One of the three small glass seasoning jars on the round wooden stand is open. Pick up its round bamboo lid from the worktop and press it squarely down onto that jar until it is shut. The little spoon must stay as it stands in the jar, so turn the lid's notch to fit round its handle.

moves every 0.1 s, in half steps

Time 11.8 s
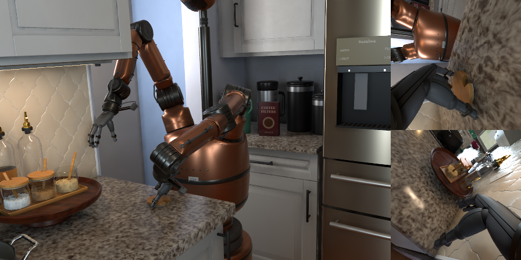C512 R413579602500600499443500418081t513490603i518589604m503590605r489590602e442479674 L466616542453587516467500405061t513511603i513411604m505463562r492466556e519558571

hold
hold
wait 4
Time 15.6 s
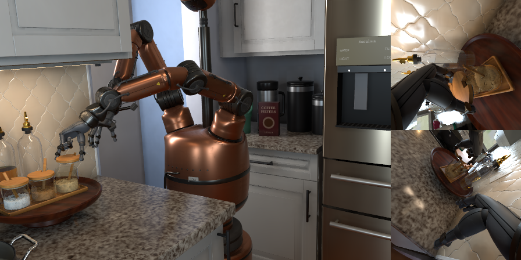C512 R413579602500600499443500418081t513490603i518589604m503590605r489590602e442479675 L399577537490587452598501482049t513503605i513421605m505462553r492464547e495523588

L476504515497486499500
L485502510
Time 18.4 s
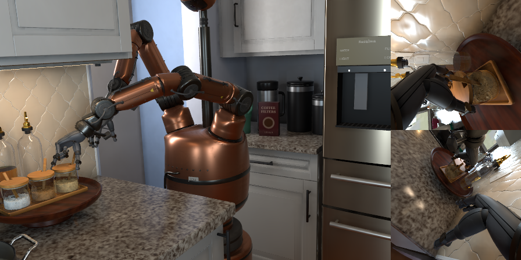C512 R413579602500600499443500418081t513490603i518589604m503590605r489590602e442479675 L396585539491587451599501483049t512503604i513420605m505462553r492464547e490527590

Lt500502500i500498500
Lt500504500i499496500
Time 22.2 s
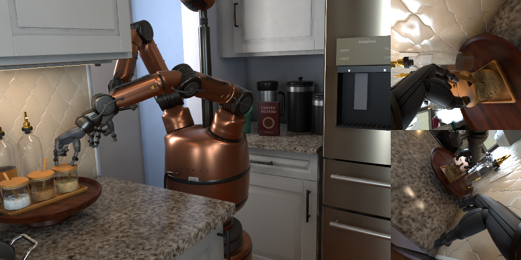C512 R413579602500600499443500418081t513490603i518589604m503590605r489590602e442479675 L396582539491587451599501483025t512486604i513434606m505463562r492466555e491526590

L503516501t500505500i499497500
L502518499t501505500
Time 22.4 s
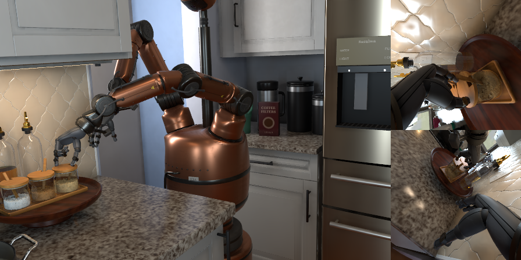C512 R414579602500600499443500418081t513490603i518589604m503590605r489590602e442479675 L396582539491586450599501483025t511487604i512434605m505463562r492466556e491526590

Lt502506501i500496500
L502516499
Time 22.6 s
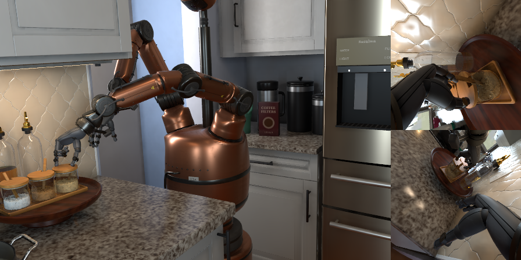C512 R414579602500600499443500418081t513490603i518589604m503590605r489590602e442479675 L396582539491586450599501483026t511487604i512433605m505463562r492466556e491526590

Lt503506501
Lt504507500i501496500
L503518496
Lt505508500i502496500
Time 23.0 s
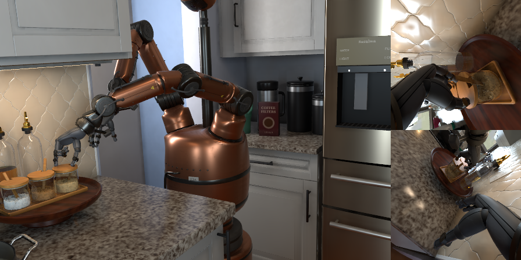C512 R414579602500600499443500418081t513490603i518589604m503590605r489590602e442479675 L396582539491586450599501483027t510488604i512432605m505463562r492466556e491526590

hold
L499500498500500500500t506511500i502492500
L499488498502500499500t506525498i502478499
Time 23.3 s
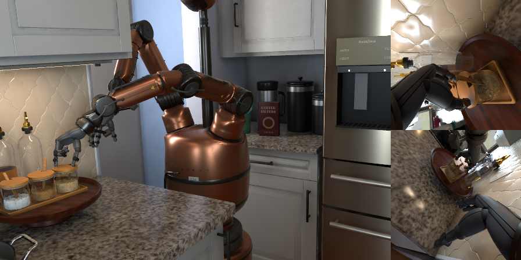C512 R414579602500600499443500418081t513490603i518589604m503590605r489590602e442479675 L396582539491586450599501483032t512492604i513430605m505463562r492466556e491526590

L504474498t506529494i502475496
L512460494t500518497i499486498
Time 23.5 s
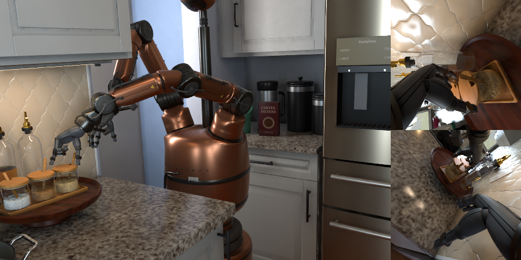C512 R413579602500600499443500418081t513490603i518589604m503590605r489590602e442479675 L396580538491587451599501483058t516509603i514413604m505463562r492466556e491525590

L525452487t497503499i499497499
L552462474t496495502i499503501
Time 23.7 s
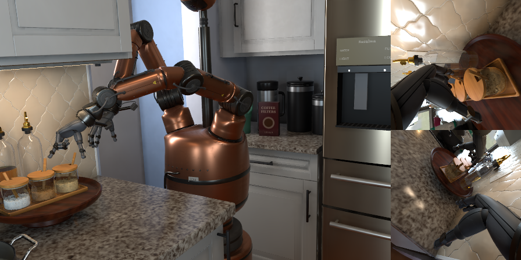C512 R413579602500600499443500418081t513490603i518589604m503590605r489590602e442479675 L398575537491587451599501483067t515516601i514409603m505463562r492466556e493522590

L580474463i499502501
L596484464
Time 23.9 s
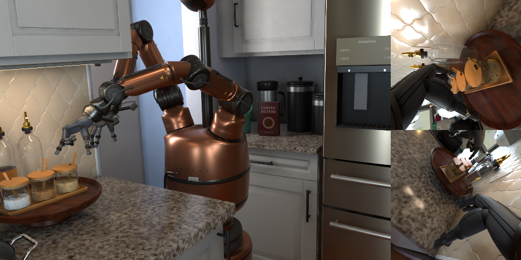C512 R413579602500600499443500418081t513490603i518589604m503590605r489590602e442479675 L407572533491586451599501483063t513512603i513410604m505463562r492466556e501517587

R502498499 L601490469
L583496478501500497500
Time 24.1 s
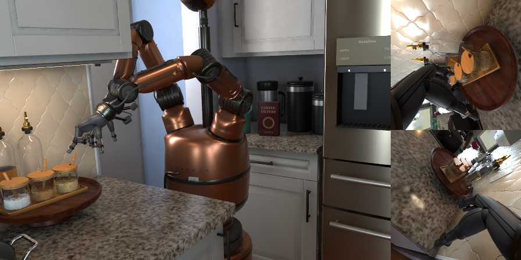C512 R414579602500600499443500418081t513490603i518589604m503590605r489590602e442479675 L418570530490586451599501483062t513511603i513410604m505463562r492466556e510513584

L562500484
L533500494
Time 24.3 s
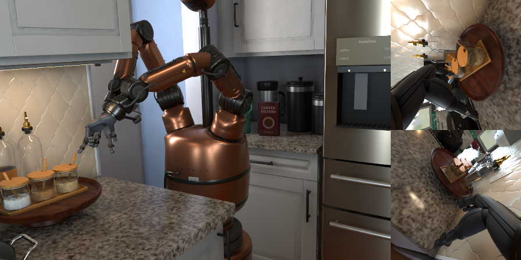C512 R413579602500600499443500418081t513490603i518589604m503590605r489590602e442479675 L425570528491587451599500483062t513511603i513411604m505463562r492466556e516510583

L511500499500500500500
hold
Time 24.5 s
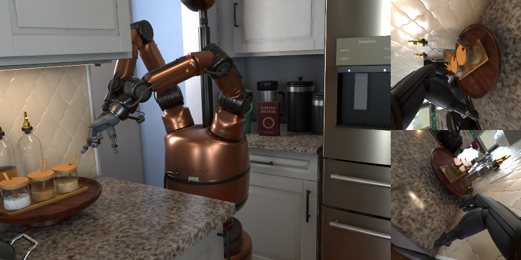C512 R413579602500600499443500418081t513490603i518589604m503590605r489590602e442479675 L426570528491587451599500483062t513511603i513411604m505463562r492466556e517510583

hold
hold
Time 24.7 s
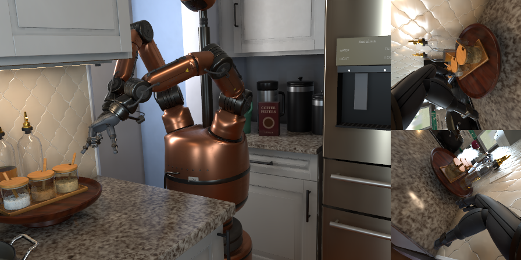C512 R413579602500600499443500418081t513490603i518589604m503590605r489590602e442479675 L426571528491587451599500483062t513511603i513411604m505463562r492466556e517510583

hold
hold
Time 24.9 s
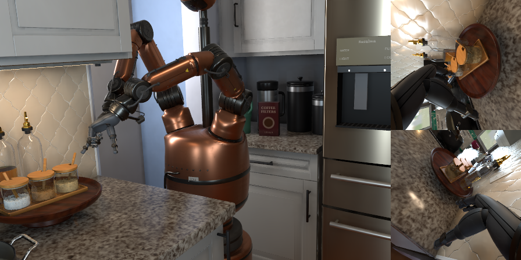C512 R413579602500600499443500418081t513490603i518589604m503590605r489590602e442479674 L426571528491587451599500483062t513511603i513411604m505463562r492466556e517510583

hold
hold
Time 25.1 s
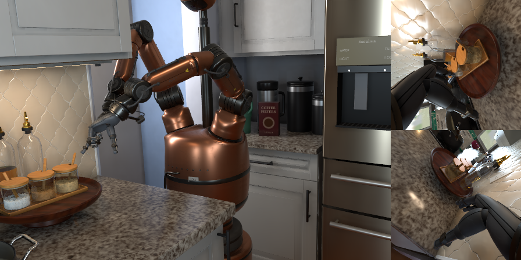C512 R413579602500600499443500418081t513490603i518589604m503590605r489590602e442479674 L426571528491587451599500483062t513511603i513411604m505463562r492466556e517510583

done
